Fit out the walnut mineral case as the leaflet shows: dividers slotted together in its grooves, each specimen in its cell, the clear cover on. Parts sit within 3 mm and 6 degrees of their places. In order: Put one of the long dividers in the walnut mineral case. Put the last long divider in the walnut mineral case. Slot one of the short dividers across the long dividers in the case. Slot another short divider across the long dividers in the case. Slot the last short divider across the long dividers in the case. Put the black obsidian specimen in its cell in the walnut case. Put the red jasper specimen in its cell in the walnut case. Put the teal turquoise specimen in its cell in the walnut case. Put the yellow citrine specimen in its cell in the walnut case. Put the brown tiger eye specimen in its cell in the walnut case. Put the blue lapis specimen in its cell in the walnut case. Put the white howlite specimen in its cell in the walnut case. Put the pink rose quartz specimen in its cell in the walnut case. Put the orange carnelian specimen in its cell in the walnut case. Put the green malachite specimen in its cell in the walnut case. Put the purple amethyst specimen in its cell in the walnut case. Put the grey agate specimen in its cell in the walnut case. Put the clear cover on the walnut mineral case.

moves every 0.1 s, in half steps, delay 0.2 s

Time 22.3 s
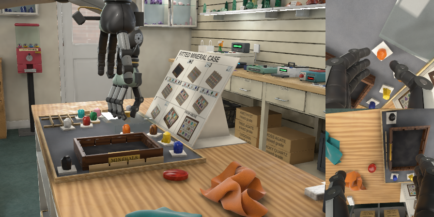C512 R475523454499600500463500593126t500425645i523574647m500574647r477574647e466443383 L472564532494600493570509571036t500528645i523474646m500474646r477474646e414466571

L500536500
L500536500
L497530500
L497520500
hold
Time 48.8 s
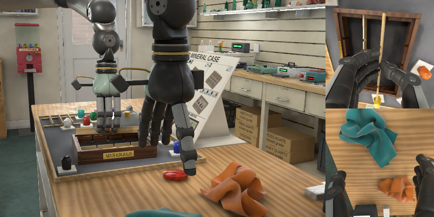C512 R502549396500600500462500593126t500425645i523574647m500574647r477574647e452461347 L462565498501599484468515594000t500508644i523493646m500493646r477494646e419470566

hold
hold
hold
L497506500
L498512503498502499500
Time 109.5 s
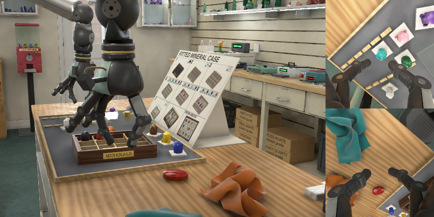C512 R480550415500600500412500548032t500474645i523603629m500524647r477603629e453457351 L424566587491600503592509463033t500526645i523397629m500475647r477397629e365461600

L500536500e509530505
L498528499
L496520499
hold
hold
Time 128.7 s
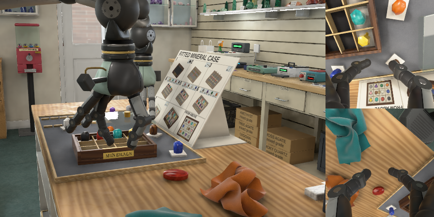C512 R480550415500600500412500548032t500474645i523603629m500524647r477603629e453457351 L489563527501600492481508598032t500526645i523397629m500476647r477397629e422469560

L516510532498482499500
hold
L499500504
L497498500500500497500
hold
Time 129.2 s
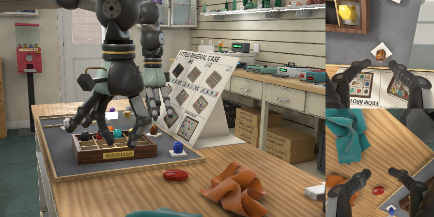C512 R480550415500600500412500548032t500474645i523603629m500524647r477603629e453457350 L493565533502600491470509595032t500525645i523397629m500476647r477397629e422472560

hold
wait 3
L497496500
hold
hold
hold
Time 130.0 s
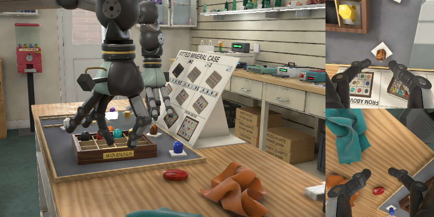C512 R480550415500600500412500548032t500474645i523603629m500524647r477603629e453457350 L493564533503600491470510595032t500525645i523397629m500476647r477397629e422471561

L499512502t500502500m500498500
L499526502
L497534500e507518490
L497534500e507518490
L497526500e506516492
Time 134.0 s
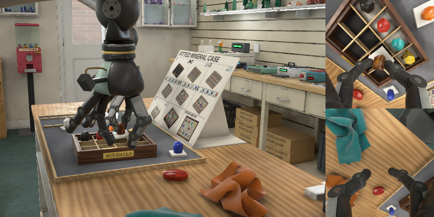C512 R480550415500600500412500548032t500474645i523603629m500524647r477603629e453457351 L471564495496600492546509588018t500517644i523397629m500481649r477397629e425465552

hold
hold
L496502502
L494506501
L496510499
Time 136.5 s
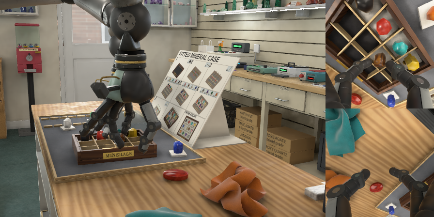C512 R488556433498600501413498550036t500472645i523603629m500526647r477603629e466454369 L470564497496600491547509588032t500525644i523397629m500475648r477397629e424465554

R536512604503504502500 L460434588503522500500t500499500e447446560
R538512605 L454452599503524500500t500499500m500501499e441460563
R539514603503502502500 L454476599503524500500t500499500e442478562
R539514603503504502500 L457490598503524500500m500501500e443486557
R540514602503504502500 L459496600503524500500e440490555
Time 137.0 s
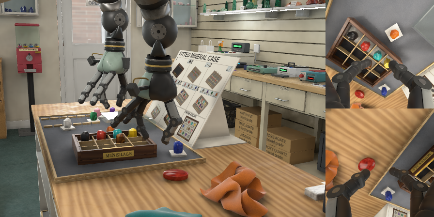C512 R498560458496600502415495553036t500472645i523603629m500526647r477603629e475458397 L462550518497600494562506579032t500526645i523397629m500476647r477397629e409453571

R537514596 L457500598503522500500e436494554
R535512590503502500500 L456498600502524497500
R526506568503504500500 L456498597502524497500
R514502541 L457498596503524500500
R505502516 L458498594503524500500
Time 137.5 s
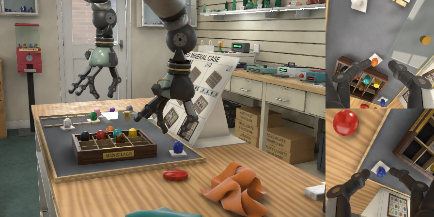C512 R509564485493600504417492555036t500472645i523603629m500526647r477603629e476464424 L451549546499600497578503562031t500525645i523397629m500477647r477397629e390452587

L457498596504524498500e432502533
L459498592502522497500e436502527
L463498585502520497500
L473498565501516498500
R500498497 L482498539503510500500
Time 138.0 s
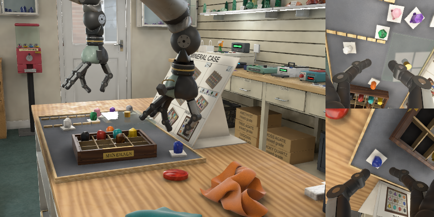C512 R511564489493600505417492556036t500472645i523603629m500526647r477603629e476465427 L439549576501600499591500542031t500525645i523397629m500477647r477397629e371454596

L492498517503504500500
hold
hold
hold
hold
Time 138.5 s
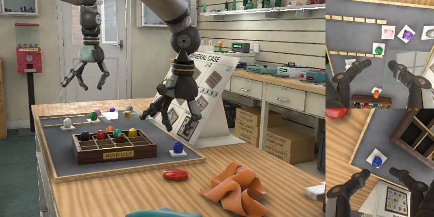C512 R511564489493600505417492556036t500472645i523603629m500526647r477603629e476465427 L437549582501600500593499538031t500525645i523397629m500477647r477397629e367455597

hold
L499498494
hold
hold
hold
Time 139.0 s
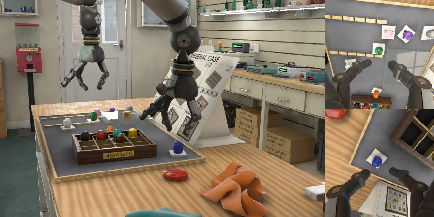C512 R511564489494600505417492556036t500472645i523603629m500526647r477603629e476465427 L437549581501600500592499538031t500525645i523397629m500477647r477397629e367455597

R499512494
R499528492499500502500
R499536492
R499538494
R500530497
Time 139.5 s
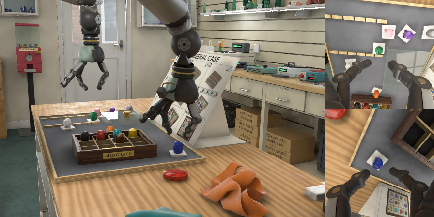C512 R511569488493600504417491556036t500472645i523603629m500526647r477603629e476468428 L437549581501600500592499538031t500525645i523397629m500477647r477397629e367455597

R497520498
hold
hold
R497498498502500501500
hold
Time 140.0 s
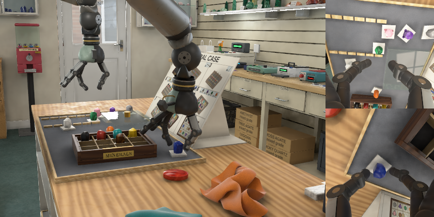C512 R511574488493600504417492556036t500472645i523603629m500526647r477603629e476471429 L437549581501600500592499538031t500525645i523397629m500477647r477397629e367455597

R500500497t500509500m500491500
Rt500510500m500489500
Rm500489500
hold
Rt500506500m500491499
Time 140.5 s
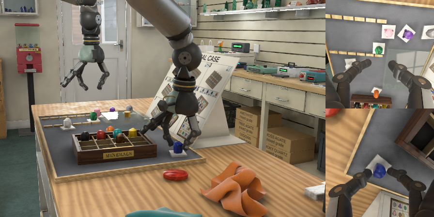C512 R511574488492600505417491556022t500479645i523603629m500518647r477603629e476471429 L437549581501600500592499538031t500525645i523397629m500477647r477397629e367455597

Rt500508499m500487497
Rt500511498m500485495
Rt500513497m500483494
Rt500514495m500482493
Rt500515493
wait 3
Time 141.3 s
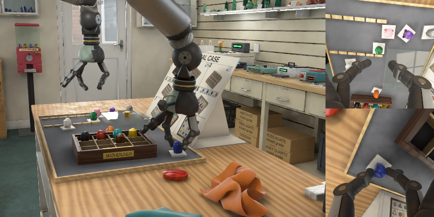C512 R511574488492600505418491556018t500481646i523603629m500517648r477603629e476471429 L437549581501600500592499538031t500525645i523397629m500477647r477397629e367455597

R498484496
R495466496
R480444497
R460432497500498500500
R435438496500496500500 L498496496
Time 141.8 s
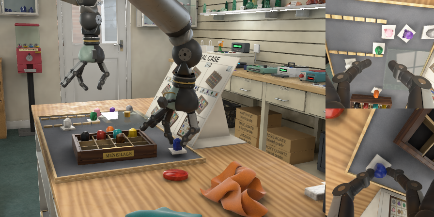C512 R510570488492600505417491556018t500482645i523603629m500518649r477603629e476467426 L437549581501600500592499538031t500525645i523397629m500477647r477397629e367455597

R414454494500496500500e497464468
R404476494500494500500e498476473
R401490497500494500500e499490484
R401498497500496500500e501498488
R400500496502496501500e500500493
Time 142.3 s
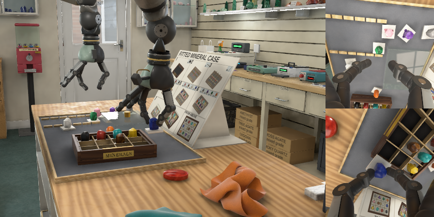C512 R487558488493600505415492552018t500482645i523603629m500518649r477603629e476459417 L437549581501600500592499538031t500525645i523397629m500477647r477397629e367455597

R398500495500494503500
R401498494499494502500
R406498498500494500500
R411504497
R435516496502496501500
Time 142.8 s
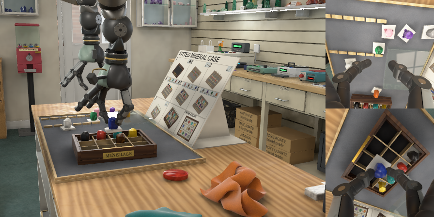C512 R460558488493600504413492548018t500482645i523603629m500518649r477603629e476459417 L437549581501600500592499538031t500525645i523397629m500477647r477397629e367455597

R462528496e502516514
R482530497
R494522498
R500512497
hold
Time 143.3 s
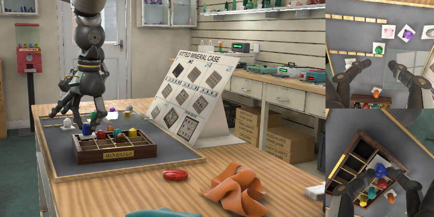C512 R450564487493600504412491546018t500482645i523603629m500518649r477603629e476462421 L437549581501600500592499538031t500525645i523397629m500477647r477397629e367455597

hold
hold
R497498500500502500500
R496498502
R497502500500502500500
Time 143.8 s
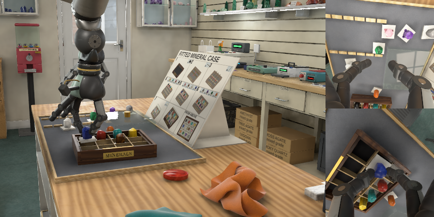C512 R450565488492600505412491547018t500482645i523603629m500518649r477603629e476463421 L437549581501600500592499538031t500525645i523397629m500477647r477397629e367455597

R498508499
R498512496
R498512496
R500514497
R498518499
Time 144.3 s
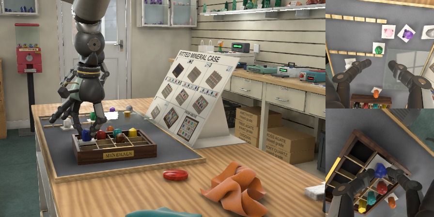C512 R450567488492600504412491548018t500482645i523603629m500518649r477603629e477465422 L437549581501600500592499538031t500525645i523397629m500477647r477397629e367455597

R498518499
R500514497
R500508497
hold
hold
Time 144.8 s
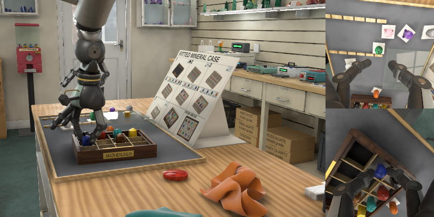C512 R450571488492600505412491548018t500482645i523603629m500518648r477603629e477467423 L437549581501600500592499538031t500525645i523397629m500477647r477397629e367455597

R498500496t500500501m500496498 L493504487499508502500t500502500m500498500
R498498496t500500501m500498500 L486510472499516502500m500497500
Rt500500499m500500501 L475520451500526503500t500502500
Rt500501499m500501500 L464528435499538504500
Rt500500499 L458534423500544507500e525500494
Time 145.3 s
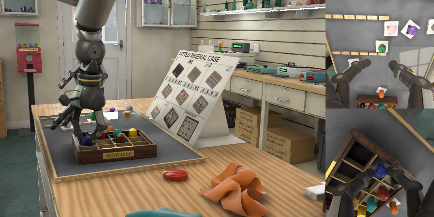C512 R450571488492600504412491548022t500480646i523603629m500519649r477603629e477467423 L434552576499600500596501527035t500527645i523397629m500474647r477397629e368455597

R498496499m500501499 L458534420500546507500e536500490
R500484497t500497499m500503499 L458534423500546507500e539502489
R502468494t500493500m500506499 L462532428499542504500e541504486
R507448478t500493500m500505499 L470524447499530504500
R516432457498500499500t500496500m500502499 L480514464500520503500
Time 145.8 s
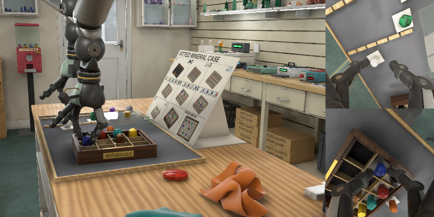C512 R450568488493600504412491547027t500478645i523603629m500523648r477603629e477465422 L423562555494600501599507485036t500527645i523397629m500474647r477397629e376456595

R526428429t500499500e492448421 L489506481
R534432410500500497500t500501500m500499499e488454400 L498500493500502500500
R538452401498500496500e487470392
R541474398497500498500e484488397
R541490398497500498500e481500400
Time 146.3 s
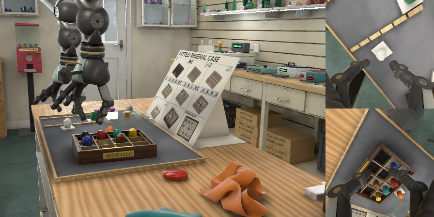C512 R458551469495600504412494548032t500474645i523603629m500524647r477603629e474454398 L421564551492600502597508476036t500527645i523397629m500474647r477397629e379456594

R538496401497500498500e477508405
R538498401497500498500e471508410
R540498399495502496500e463496414
R540496399496502495500e458498417
R537496402e457514419
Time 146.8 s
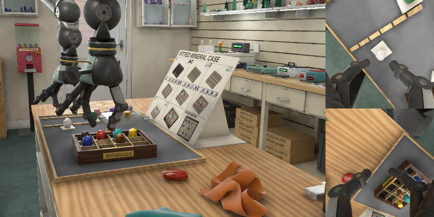C512 R470550438497600502412497548031t500475645i523603629m500524646r477603629e466454370 L421564551492600502597508476036t500527645i523397629m500474647r477397629e379456594

R537498402497500498500e457524424
R535498411495500496500e462524435
R526498434
R514498458
R506498482
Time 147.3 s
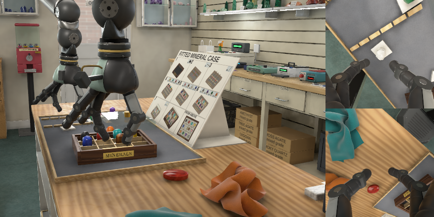C512 R478550417499600501412499548031t500475645i523603629m500524646r477603629e455460351 L421564550492600502597508476036t500527645i523397629m500474647r477397629e379456594

R501498496
hold
hold
hold
R497498500
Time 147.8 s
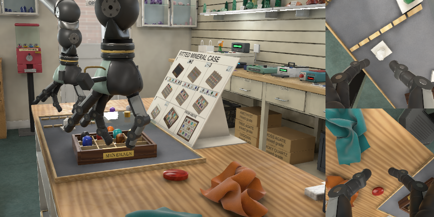C512 R479550414499600500412499548031t500475645i523603629m500524646r477603629e454461349 L421564551492600502597508476036t500527645i523397629m500474647r477397629e380456594

R498498503 L497498500
L496500502
hold
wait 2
L498512499
L500526500e509526505
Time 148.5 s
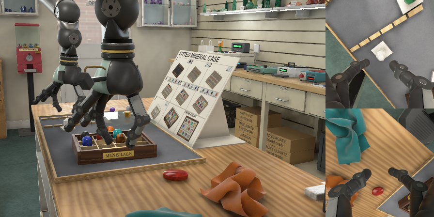C512 R479549415499600500412499548031t500475645i523603629m500524646r477603629e454461349 L421564551492600502597508476036t500527645i523397629m500474647r477397629e379456594

L499534502e510540507
L497536500
L497530500
L497520500
L498508499
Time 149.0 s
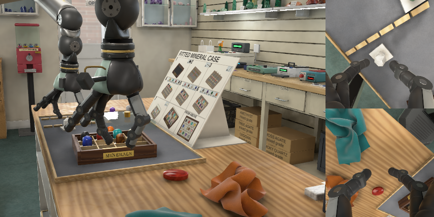C512 R479549415499600500412499548031t500475645i523603629m500524646r477603629e454461349 L421572551492600502597508476036t500527645i523397629m500474647r477397629e382464595

hold
hold
L497498500
Lt500491500m500508500
R497498500 Lm500511500
Lt500492500m500511500
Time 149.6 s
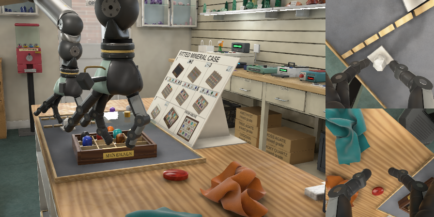C512 R479549415499600500412499548031t500475645i523603629m500524646r477603629e454461349 L421574551492600502597508476033t500526645i523397629m500475647r477397629e382464595

Lm500508500
Lt500495500m500510499
Lt500492499m500514497
Lt500490498m500516495
Lt500488497m500518493
Lt500487495
Lt500485494
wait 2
L498484499
L500466497500498500500
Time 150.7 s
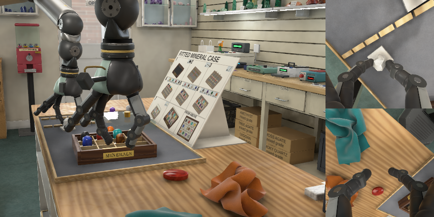C512 R479549415499600500412499548031t500475645i523603629m500524646r477603629e454461349 L421574551492600502597508476019t500519646i523397629m500482649r477397629e382464595

L508446486500490500500
L519434469500480500500
L535440448500466500500
L548454431500454500500
L552474422500448500500e570484455
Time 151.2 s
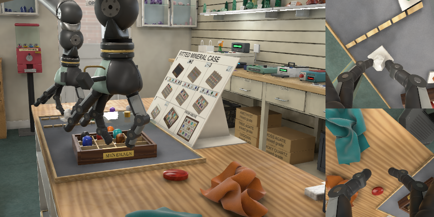C512 R479549415499600500412499548031t500475645i523603629m500524646r477603629e454461349 L424562546492600501599508487019t500518645i523397629m500482649r477397629e384458592

L552492422500446500500e572496452
L552498422500446500500e571506451
L554498420498446499500e566510450
L552498422498448499500e561514451
L552498422498448499500e557516448
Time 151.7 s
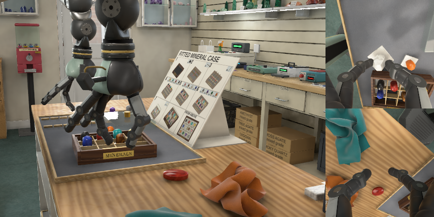C512 R479550415499600500412499548031t500475645i523603629m500524646r477603629e454461349 L439557524492600497593508536019t500518645i523397629m500482649r477397629e404456579

L550500422500446500500e554514446
L550500422500446500500e552516442
L550498425500450497500e545516444
L545502431500454497500e541516443
L532516452498466499500
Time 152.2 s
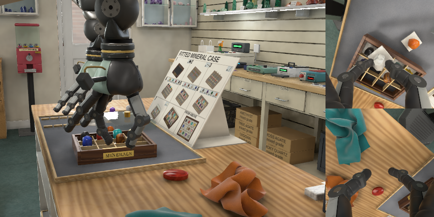C512 R479550414499600500412499548031t500475645i523603629m500524646r477603629e454461349 L455557500495600493560509580019t500518645i523397629m500482649r477397629e419461563

L516528472498480499500
L506528489500490497500
L500522500
L498510503500500500500
hold
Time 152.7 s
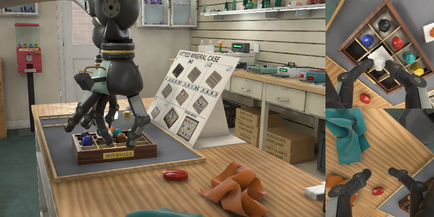C512 R479549415499600500412499548031t500475645i523603629m500524646r477603629e454461350 L461563492497600491544509589019t500518645i523397629m500482649r477397629e424466556

hold
hold
hold
hold
hold
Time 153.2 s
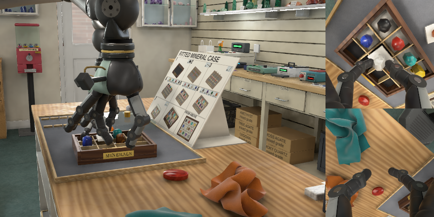C512 R479549414499600500412499548031t500475645i523603629m500524646r477603629e454461349 L461564492497600492544509589019t500518645i523397629m500482649r477397629e424466556

L496498502
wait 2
L496504502
L496508502500498500500
L497512500
L497514500
L497516500
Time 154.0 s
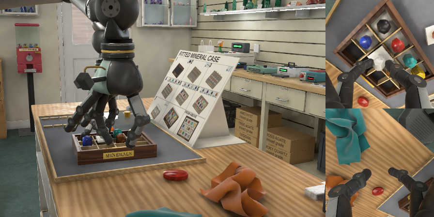C512 R479549414499600500412499548031t500475645i523603629m500524646r477603629e454461349 L461566492497600492543509590019t500518645i523397629m500482649r477397629e424467556

L497518500
L497516500
L497512500
L496508502
L496502502
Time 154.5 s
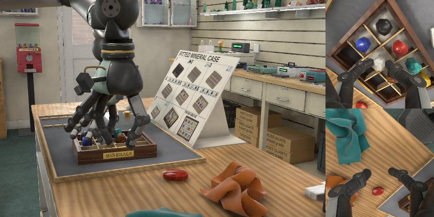C512 R479549414499600500412499548031t500475645i523603629m500524646r477603629e454461349 L460570492497600492544509590019t500518645i523397629m500482649r477397629e425470556

hold
hold
Lt500500499m500503499
L497498500t500499500m500501500
Lt500501500m500499500
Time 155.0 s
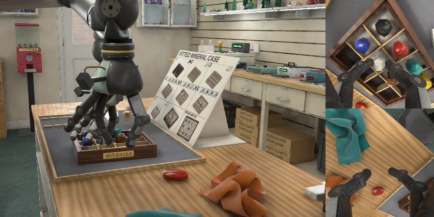C512 R479549414499600500412499548031t500475645i523603629m500524646r477603629e454461349 L460571492497600491544509590019t500519645i523397629m500482649r477397629e425471556

hold
Lm500499500
L499496502t500501500
L498484503t500505499m500495499
L497468508500502500500t500508499m500493498
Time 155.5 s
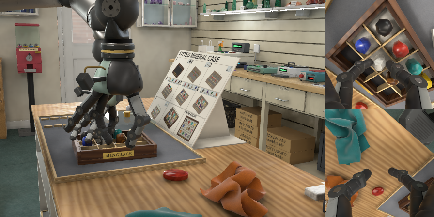C512 R479550414499600500412499548031t500475645i523603629m500524646r477603629e454461349 L460571492497600492544509590023t500520646i523397629m500479649r477397629e425471556

L492458524500510500500t500506499m500496498
L487458546500518500500t500502500m500499499
L481472571500530500500m500502499
L475490595500538500500e457476556
L474498603500542500500e453476555
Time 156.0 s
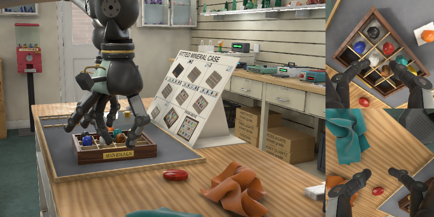C512 R479549414499600500412499548031t500475645i523603629m500524646r477603629e454461349 L458562502496600493556509583033t500526645i523397629m500475647r477397629e419464563

L475498605500544500500
L475498602500544500500
L474498603500544500500
L472498605500544500500
L472500605502544501500
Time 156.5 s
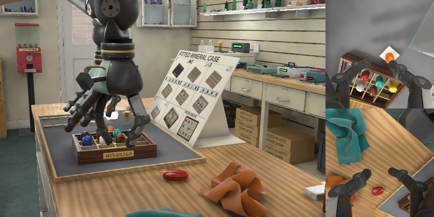C512 R479549414499600500412499548031t500475645i523603629m500524646r477603629e454461349 L452562533494600495587508549032t500526645i523397629m500476646r477397629e404459579

L475500605502544501500e454486530
L476500603500544500500e454484527
L475500605500544500500
L475504605500544500500
L474506603500546500500e458516528
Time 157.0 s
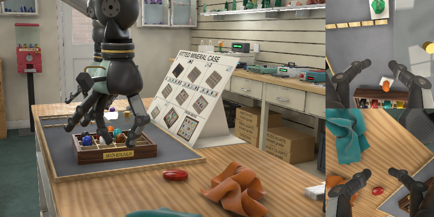C512 R479549415499600500412499548031t500475645i523603629m500524646r477603629e454461349 L445562563492600498599508510032t500526645i523397629m500476646r477397629e390456588

L474506603501546498500e461518525
L476508600503542500500e465510519
L479504593503538500500e471520518
L483502568500530500500e479520514
L488502541500520500500
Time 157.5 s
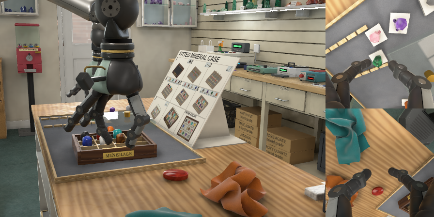C512 R479549415499600500412499548031t500475645i523603629m500524646r477603629e454461349 L440564588492600502596508474032t500526645i523397629m500476646r477397629e378460595

L493500520
hold
hold
hold
hold
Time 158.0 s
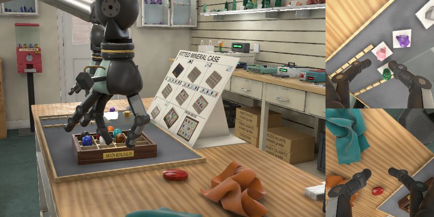C512 R479549415499600500412499548031t500475645i523603629m500524646r477603629e454461349 L438564594492600503593508465032t500526645i523397629m500476646r477397629e376461596

hold
hold
L500498497
hold
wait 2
L498512499t500502500m500498500
